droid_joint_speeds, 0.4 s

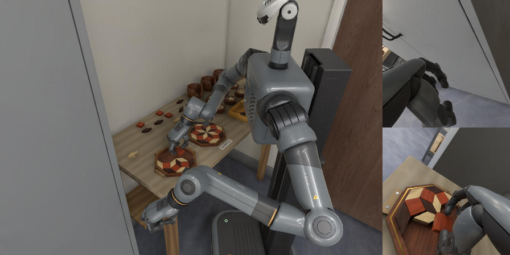R joints 15 54 -57 135 16 -61 39, 411 -62 46, 1 0 -100, 79 61 1, 16, tips 17 24 108, 26 67 109, 6 45 64, -13 42 57. L joints -21 53 0 135 26 -70 42, 446 364 106, 0 1 -100, -98 -18 -1, 13, tips 17 -26 108, 26 -67 109, 6 -44 74, -13 -40 67. Torso joints 686. Base. Camera 331 872 868, 2 -80 -59, -100 -1 -1

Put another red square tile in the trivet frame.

[-0.19, -0.04, -0.14, 0.10, -0.35, -0.05, 0.10, 0.99, 0.000, 0.000, 0.000, 0.000, 0.000, 0.000, 0.000, 0.000, 0.000, 0.000, 0.000, 0.000, 0.00, 0.00, 0.00, 0.00, 0.00, 0.00, 0.00, 0.87, 0.000, 0.000, 0.000, 0.000, 0.000, 0.000, 0.000, 0.000, 0.000, 0.000, 0.000, 0.000, 0.000, 0.000, 0.000, 0.000]
